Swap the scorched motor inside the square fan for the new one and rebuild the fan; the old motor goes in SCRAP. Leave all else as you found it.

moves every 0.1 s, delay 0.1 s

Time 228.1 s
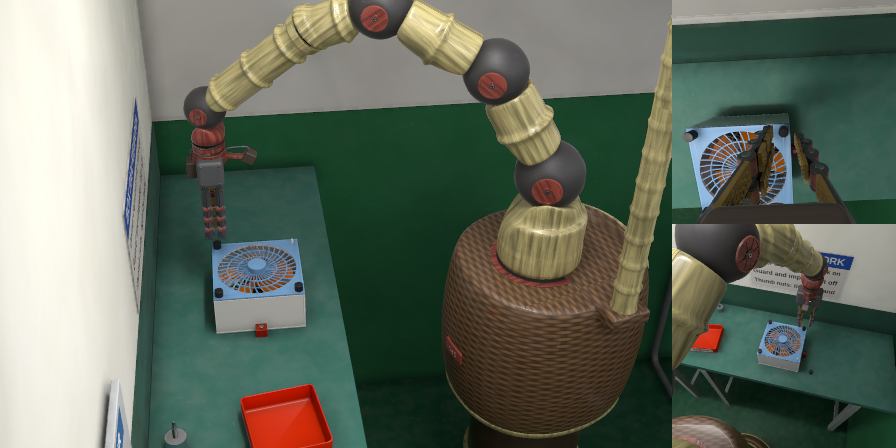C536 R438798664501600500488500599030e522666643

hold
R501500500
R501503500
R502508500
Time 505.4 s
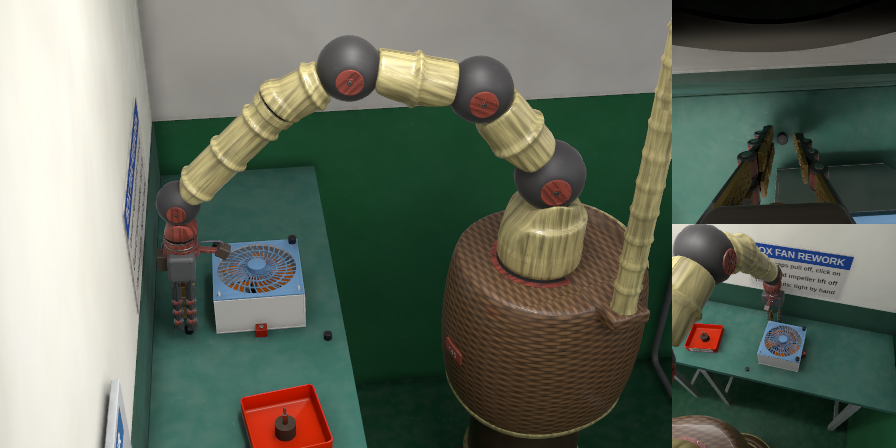C536 R426825623497600501488499599029e508686623

R504508499499500497500
R503511499499500498479
R503510499
R502505499
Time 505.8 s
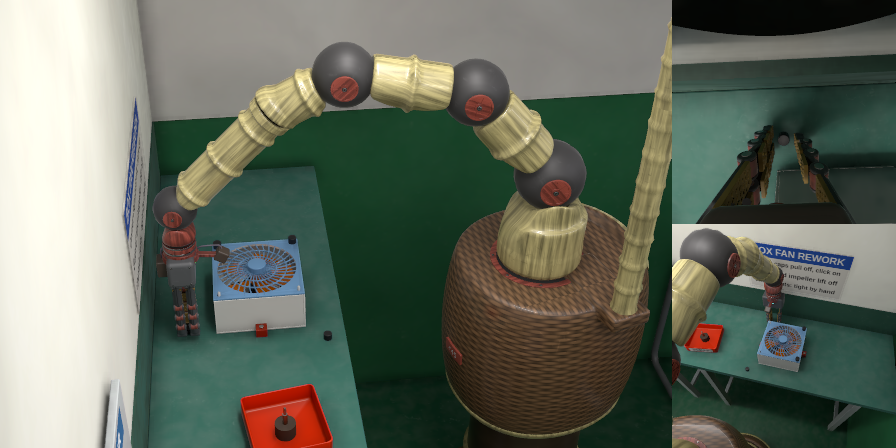C536 R426829623501600500487500599029e505689623

hold
R502499500
hold
hold
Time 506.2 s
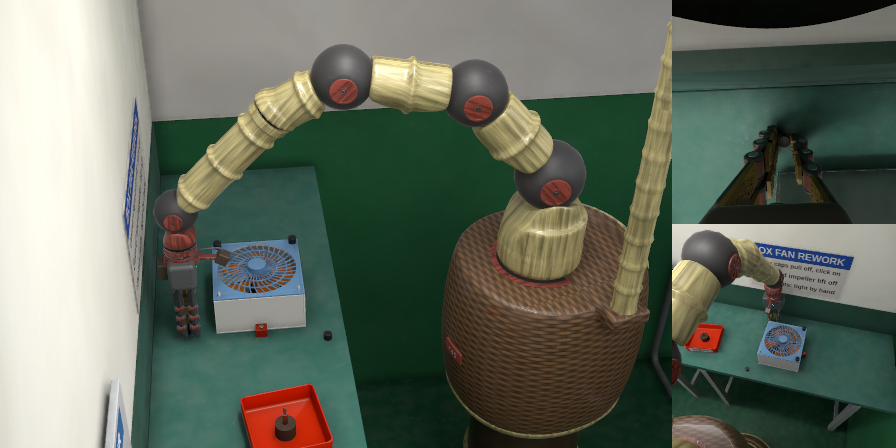C536 R427830623500600500487500599016e505689623

hold
hold
hold
R501497499
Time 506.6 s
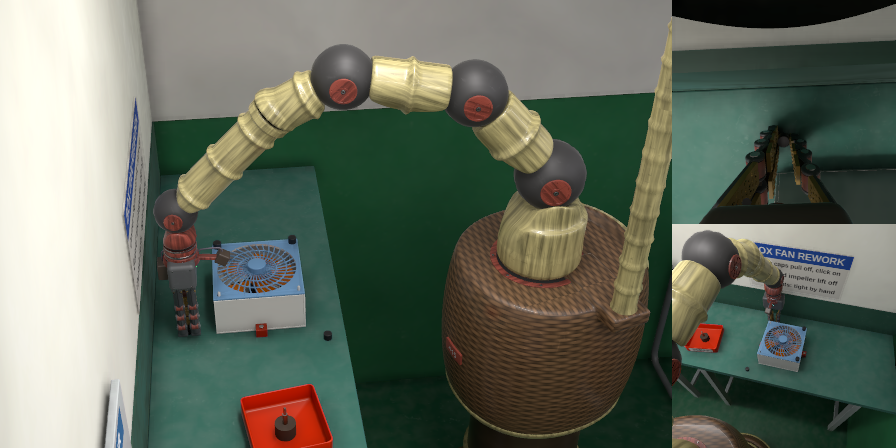C536 R427830623501600500487500599015e505690623

R501494499
R501486500
R501478500
R501467500
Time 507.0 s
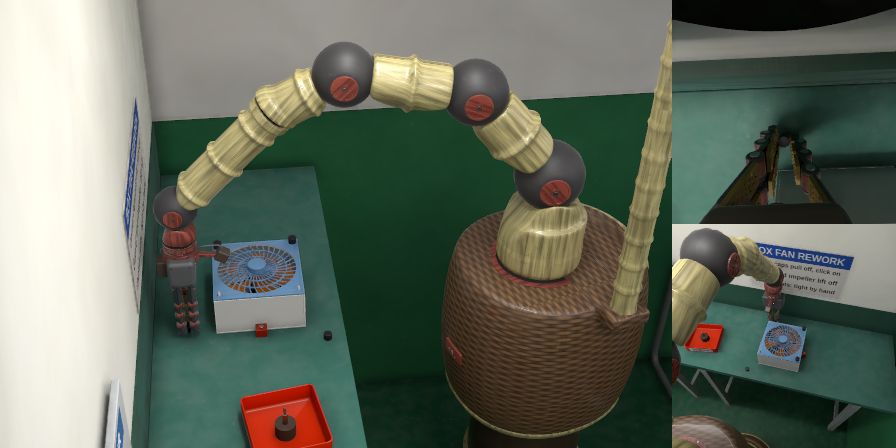C536 R426826623500600500487500599015e507687623

R502460499
R502454500
R505454500
R513459501
